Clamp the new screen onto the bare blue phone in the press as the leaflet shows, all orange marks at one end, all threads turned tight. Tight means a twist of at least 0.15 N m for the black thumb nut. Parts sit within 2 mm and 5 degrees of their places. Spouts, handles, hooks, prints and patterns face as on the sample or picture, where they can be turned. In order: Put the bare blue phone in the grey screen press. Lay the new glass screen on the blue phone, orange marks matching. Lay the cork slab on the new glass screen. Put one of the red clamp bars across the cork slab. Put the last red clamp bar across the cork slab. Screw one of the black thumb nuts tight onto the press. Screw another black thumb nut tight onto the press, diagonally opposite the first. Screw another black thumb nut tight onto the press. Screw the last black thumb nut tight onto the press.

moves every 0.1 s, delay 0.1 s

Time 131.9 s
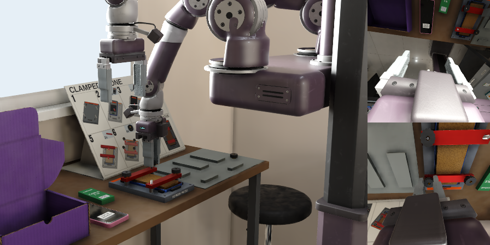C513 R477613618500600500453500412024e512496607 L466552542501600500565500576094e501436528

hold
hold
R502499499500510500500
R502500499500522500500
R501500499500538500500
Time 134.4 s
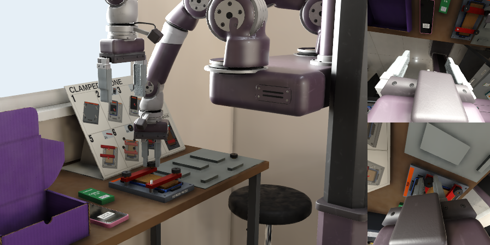C513 R477613618500600501595500470024e512497608 L466552542501600500565500576094e501437528

R502500500500558500500
R502500499500558500500
R502500499500556500500
R502500499500551500500
R502500499500540500511
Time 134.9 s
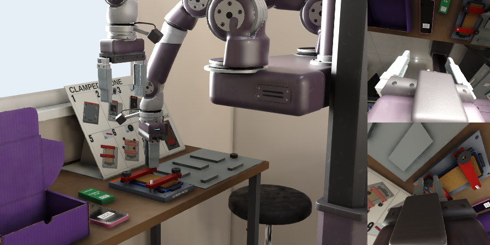C513 R477613618500600501528500404024e512497608 L466552542501600500565500576094e501437528

R501500500500510500500
R499499500500479500500
R500499500500458500500
R501499500499446500500
R501499500499443500500
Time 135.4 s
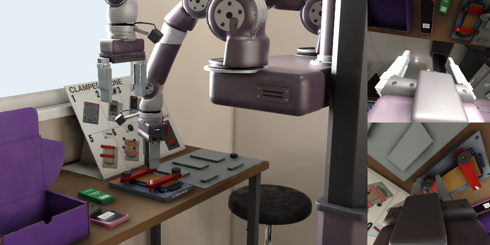C513 R477613618500600500557500418035e512497608 L466552542501600500565500576094e501437528

R501499500500443501500
R501499500500443501500
R501499500500442500500
R501499500500442500500
R501499500500442500500
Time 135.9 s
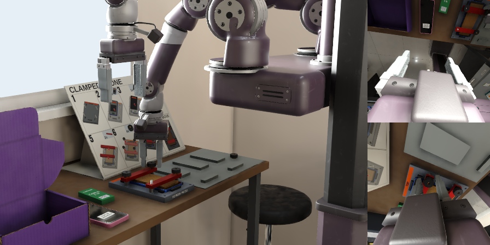C513 R477614618500600500599500514035e512497608 L466552542501600500565500576094e501437528

R501499500500443500500
R502499500500443500500
R502499500500442500500
R501499500500442500500
R501499500500443500500
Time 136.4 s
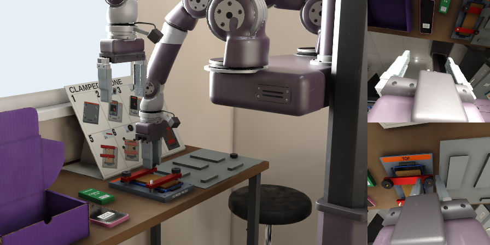C513 R477613618500600501541500591035e512497607 L466552542501600500565500576094e501437528

R502500501500443500500
R501500501500442500500
R501499500500442500500
R501499500500443500500
R501499500500444500500
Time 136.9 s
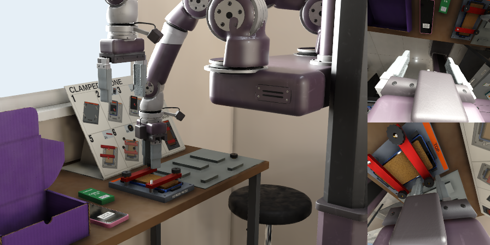C513 R477613618500600500429500571035e513497608 L466552542501600500565500576094e501437528

R501499500500452500500
R501499500500466500482
R501499500500494500500
R502499500500523500500
R502499500500543500500
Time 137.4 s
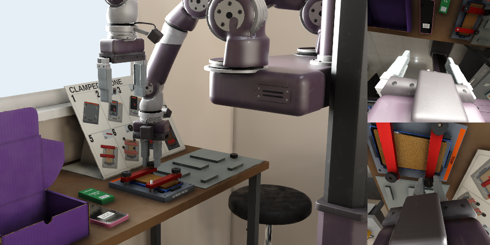C513 R477613618500600500407500537025e513497608 L466552542501600500565500576094e501437528

R502499500500553500500
R502499500500557500500
R502499500500558500490
R502499500500558500500
R502499500500558500500
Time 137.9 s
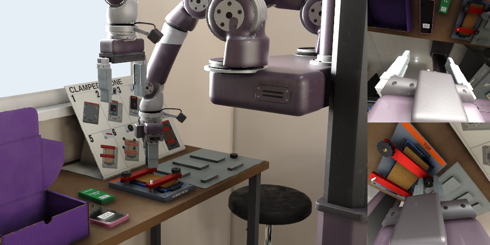C513 R477614618500600500484500599025e513497608 L466552542501600500565500576094e501437528

R502499500500557500500
R502499500500557500500
R502499500500558500500
R501499500500558500500
R501499500500558500500e496499500 Le500500500
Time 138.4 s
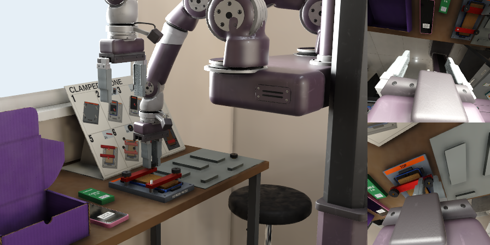C513 R477614618500600500587500549025e513497608 L466552542501600500565500576094e501437528

R501499500500557499500
R501499500500557499500
R501499500500558500500
R501499500500558500500
R501499500500558500500
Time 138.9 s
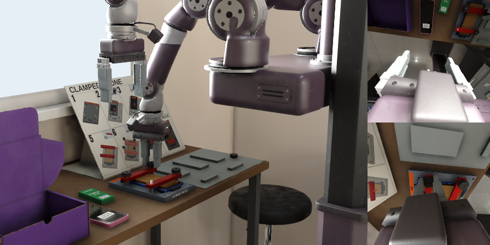C513 R477614618500600500588500453025e512497608 L466552542501600500565500576094e502437528

R501499500500557500500
R501499500500556500500
R501499500500548500500
R501499500500536500500
R501499500500520500500
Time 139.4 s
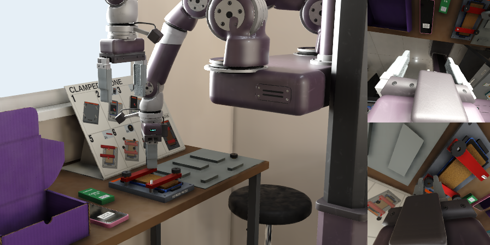C513 R477614618500600500509500400025e512497608 L466552542501600500565500576094e502437528

R501499500500507500500
hold
hold
R501499500500485500511
R501499500500468500500
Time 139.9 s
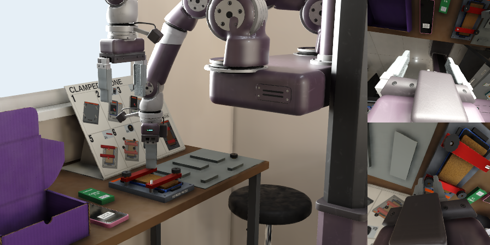C513 R477614618500600500506500400025e512497608 L466552542501600500565500576094e502437528

R501499500500456500500
R502499500500447500500
R502499500500443500500
R501499499500442500500
R501499499500443500500
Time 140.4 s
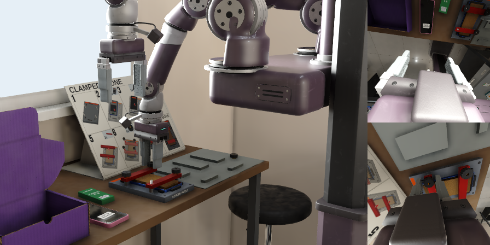C513 R477614618500600501581500441036e512497608 L466552542501600500565500576094e502437528

R501499500499443500500
R501499501499443500500
R502499501500442500500
R502499500500442500500
R501499499500442500500
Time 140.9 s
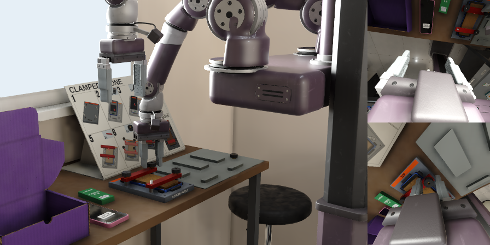C513 R477614618500600500589500546036e512497608 L466552542501600500565500576094e502437528

R501499500500442500500
R502499500500442500500
R502499500500443500500
R501500500500443500500
R501500501500442500500
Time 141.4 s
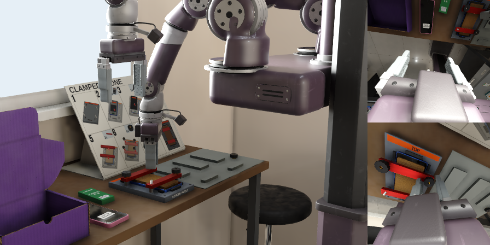C513 R477614618500600501499499600036e512497607 L466552542501600500565500576094e502437528

R501499501500442500500
R501498500500443500500
R501499500500444500500
R501499500500453500500
R501499500500466500482
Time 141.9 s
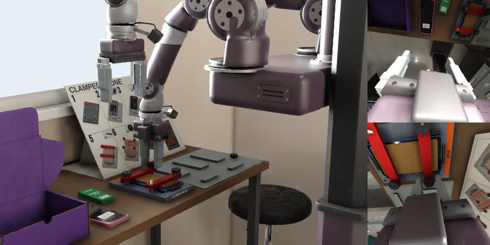C513 R477614618500600501411500546036e512497608 L466552542501600500565500576094e502437528

R501499500500494500500
R502499500500523500500
R502499500500543500500
R502500500500553500500
R502500500500557500490
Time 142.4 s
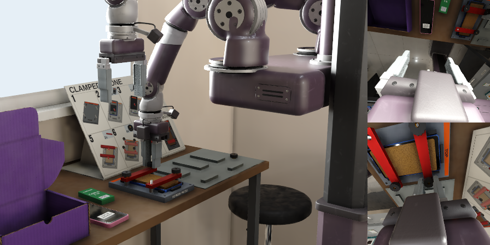C513 R477614618500600500426500568025e513497608 L466552542501600500565500576094e502437528

R502500500500558500500
R502500500500558500500
R502499500500557500500
R502499500500557500500
R502499500500558500500
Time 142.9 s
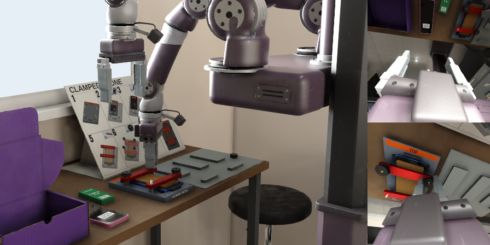C513 R477614618500600500538500593025e513497608 L466552542501600500565500576094e502437528

R501500500500558500500
R501500500500558500500
R501499500500558500500
R501499500500557500500
R501499500500557499500
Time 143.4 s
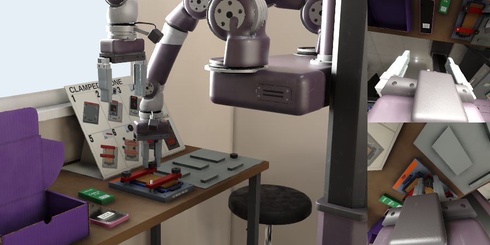C513 R477614618500600500598500518025e513498608 L466552542501600500565500576094e502437528

R501499500500558499500e496499500 Le501500500
R501500500500558500500
R501500500500557500500
R501499500500558500500
R501499500500556500500
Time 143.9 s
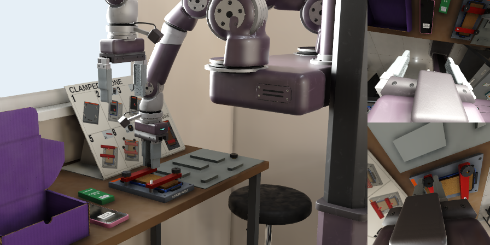C513 R477614618500600500560500420025e512497608 L466552542501600500565500576094e502437528

R501499500500547500500
R501499500500535500510
R501499500500507500500
R501499500500478500500
R501500500500459500500
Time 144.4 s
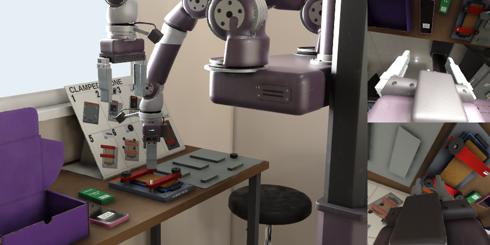C513 R477614618500600500513500401035e512497608 L466552542501600500565500576094e502437528

R501500500500449500500
R502499500500445500500
R502498500500444500500
R501499500500444500500
R501500499500444500500
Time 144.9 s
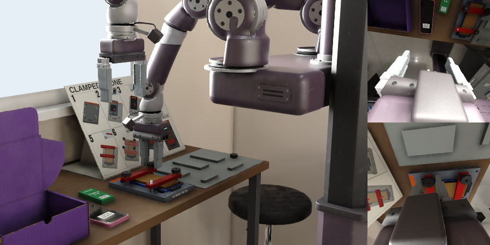C513 R477614618500600500590500457035e512497608 L466552542501600500565500576094e502437528

R502499499500444500500
R501499500500444500500
R501499501499444500500
R502499500499444500500
R502499500500444500500
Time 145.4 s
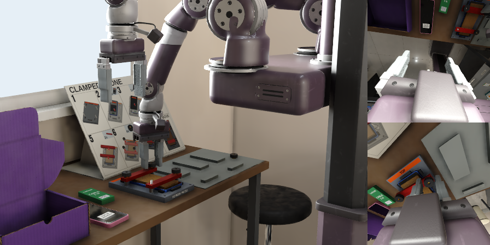C513 R477614618500600500581500558035e512497608 L466552542501600500565500576094e502437528

R501499500500444500500
R501499500500444500500
R501499500500445500500
R501499500500444500500
R501499501500444500500
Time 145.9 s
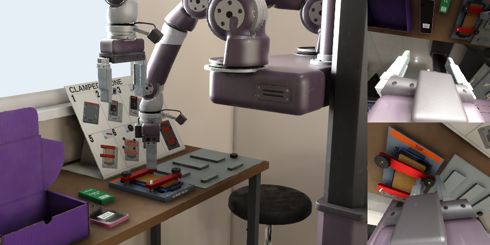C513 R477614618500600500477500597035e512497608 L466552542501600500565500576094e502437528

R502499501500444501500
R502499500500444501500
R501499500500444500500
R500499500500444500500
R501499500500445500500
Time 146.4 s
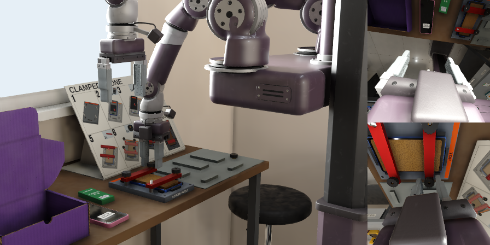C513 R477614618500600500407500536035e512497608 L466552542501600500565500576094e502437528

R501499500500445500500
R501499500500444501500
R501499500500446501500
R501499500500454500500
R501500500500465500500
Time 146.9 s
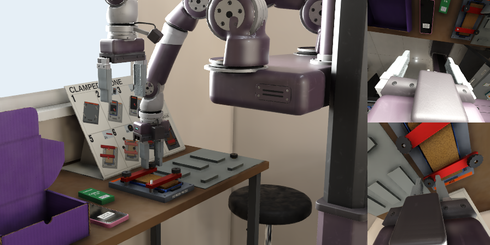C513 R477614618500600500422500438035e513497608 L466552542501600500565500576094e502437528

R501500500500480500500
R501499500
hold
hold
R501499500500512500482
